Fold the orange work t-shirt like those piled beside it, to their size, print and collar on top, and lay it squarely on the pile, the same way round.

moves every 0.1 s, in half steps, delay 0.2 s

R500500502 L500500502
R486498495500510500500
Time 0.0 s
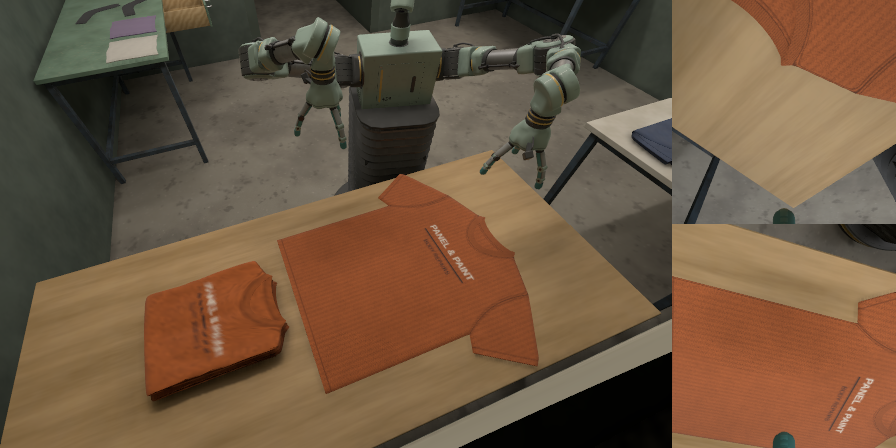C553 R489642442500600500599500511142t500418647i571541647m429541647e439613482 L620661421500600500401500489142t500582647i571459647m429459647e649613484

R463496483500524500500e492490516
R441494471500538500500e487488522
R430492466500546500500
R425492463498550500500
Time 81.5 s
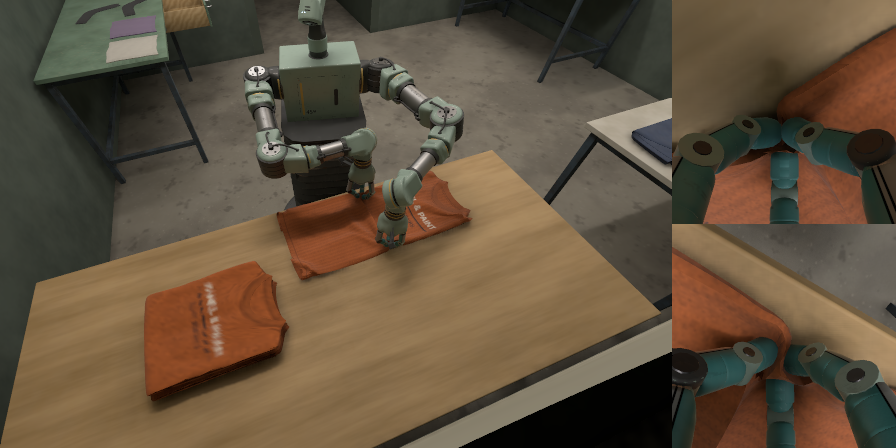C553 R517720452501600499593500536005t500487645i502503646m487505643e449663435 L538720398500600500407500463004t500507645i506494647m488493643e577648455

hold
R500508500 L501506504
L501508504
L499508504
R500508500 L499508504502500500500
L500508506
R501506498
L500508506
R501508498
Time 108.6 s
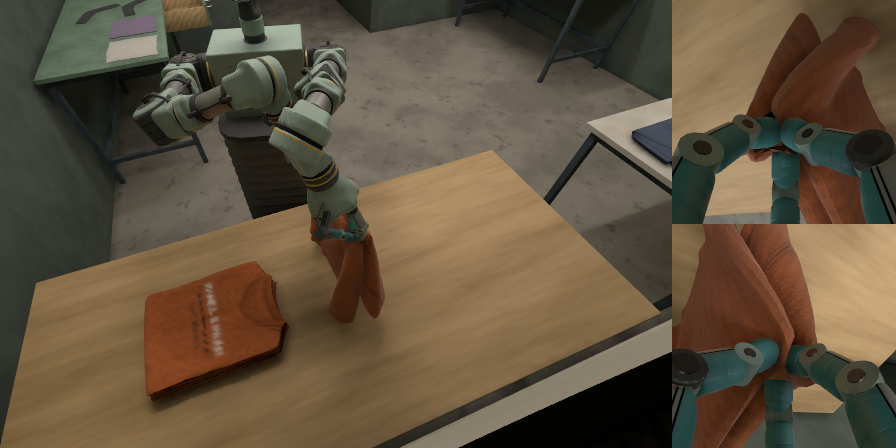C553 R482633396535593514586462534004t500488645i502504646m487503643e402606403 L503632341534594492413528460003t500506645i506494647m488494643e489597416

B515474500
B509484500
hold
hold
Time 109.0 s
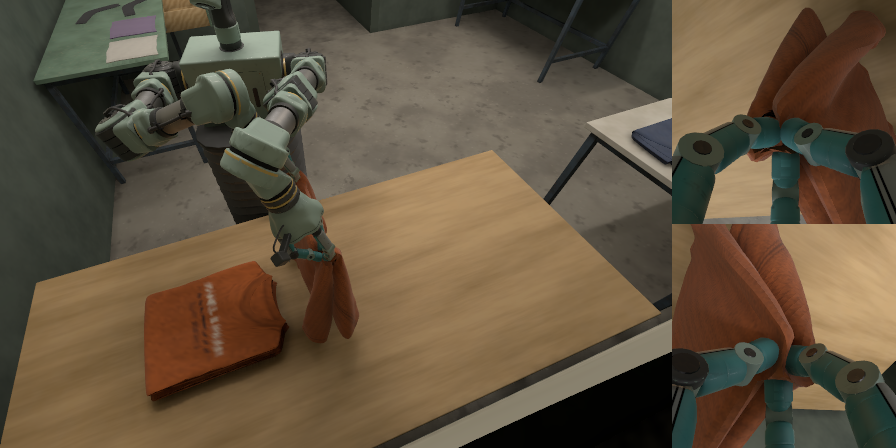C553 R469633386535593514586462534004t500488645i502504646m487503643e387606393 L490632331534594492413528460003t500506645i506494647m488494643e474597405

hold
hold
hold
hold
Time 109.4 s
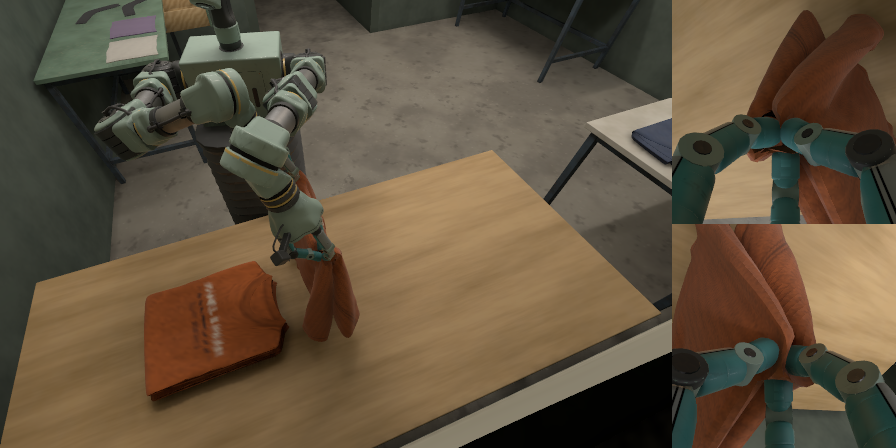C553 R470632387535593513586463534004t500488645i502504646m487503643e386606392 L491632332534594492413528459003t500506645i506494647m488494643e473597404

hold
hold
hold
hold
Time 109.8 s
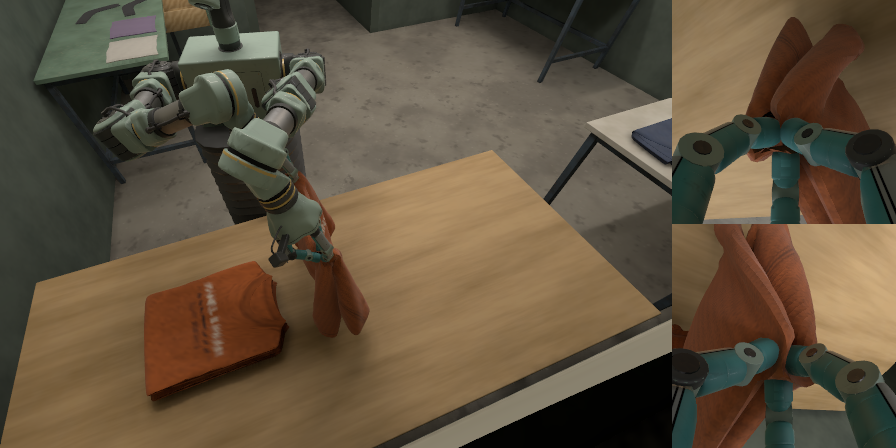C553 R469633386535593513586462534004t500488645i502504646m487503643e386606392 L490632331534594492413528460003t500506645i506494647m488494643e473597404

hold
hold
hold
hold
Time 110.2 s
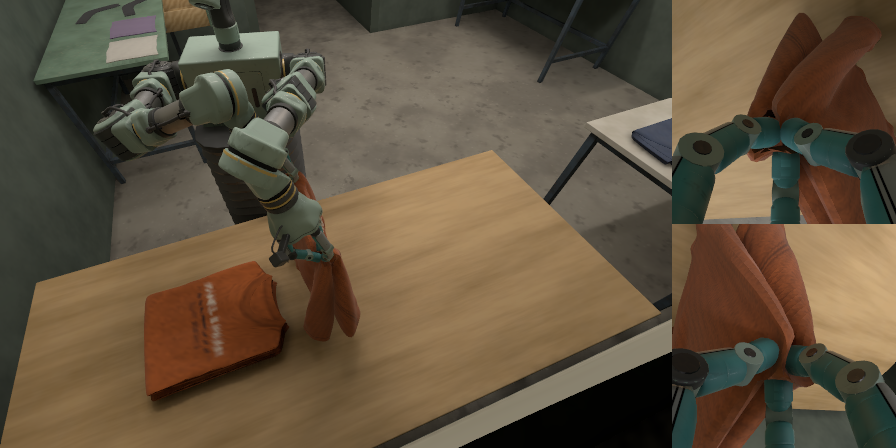C553 R469633386535593513586462534004t500488645i502504646m487503643e386606392 L490632332534594492413528459003t500506645i506494647m488494643e473597404

hold
hold
hold
hold
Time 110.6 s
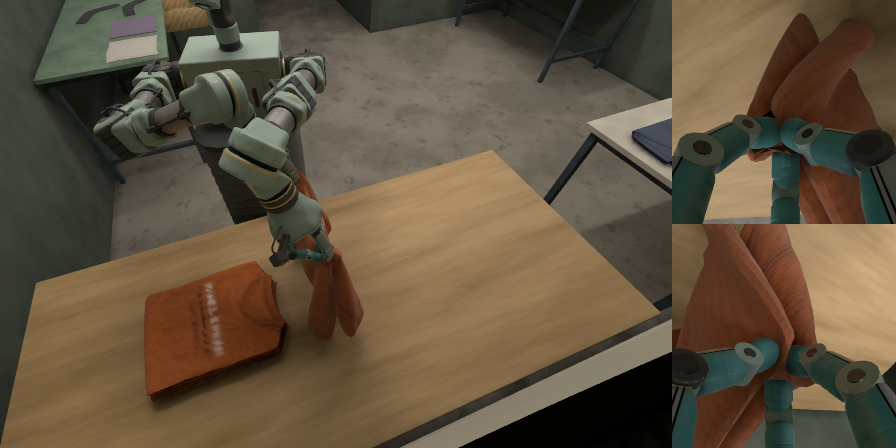C553 R469633386535593513586463534004t500488645i502504646m487503643e386606392 L490632332534594492413528459003t500506645i506494647m488494643e473597404

hold
hold
hold
hold
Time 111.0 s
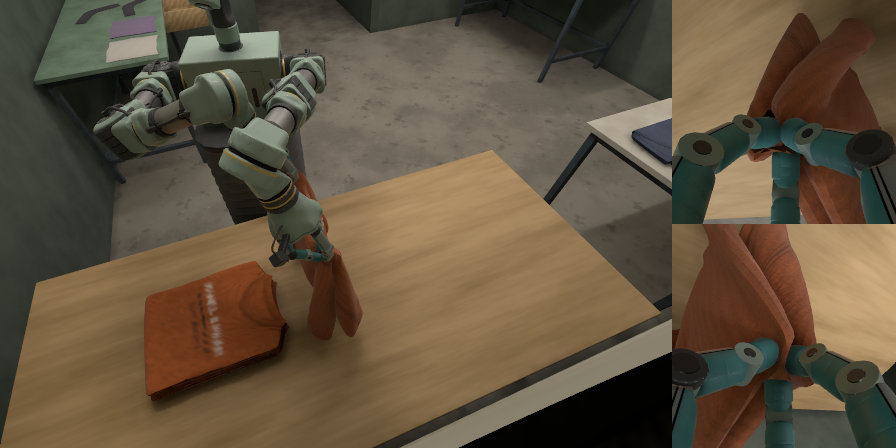C553 R469633386535593513586463534004t500488645i502504646m487503643e386606392 L490632332534594492413528459003t500506645i506494647m488494643e473597404

hold
hold
hold
hold
